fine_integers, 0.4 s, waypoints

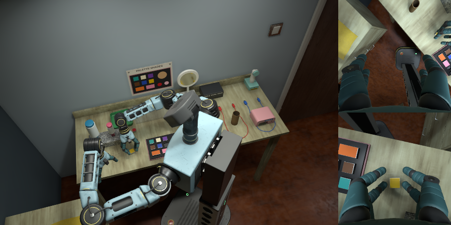R 453 6 52, -34 21 -92, 52 85 0, 33, tips 19 -25 131, 19 25 131, -19 24 131, -19 -25 131. L 407 242 248, 0 0 -100, 0 -100 0, 112, tips 19 66 131, 19 -66 131, -19 -66 131, -19 66 131. Base. Camera -246 570 1440, 36 -52 -78, -85 -52 -5
45285,606,5155,-7480,-26339,-1512,3320,1857,-2490,13077,1857,2450,13090,-1857,2428,13131,-1857,-2463,13113,40651,24170,24785,31401,6,-32,11170,1857,6610,13105,1857,-6606,13105,-1857,-6606,13105,-1857,6612,13102,0,0,0

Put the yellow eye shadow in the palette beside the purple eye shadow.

45367,668,4961,-7485,-26398,-1557,3357,1857,-2495,13073,1857,2497,13082,-1857,2417,13137,-1857,-2480,13119,40673,24160,24778,31411,6,-20,11170,1857,6610,13105,1857,-6606,13105,-1857,-6606,13105,-1857,6612,13102,5,9,1
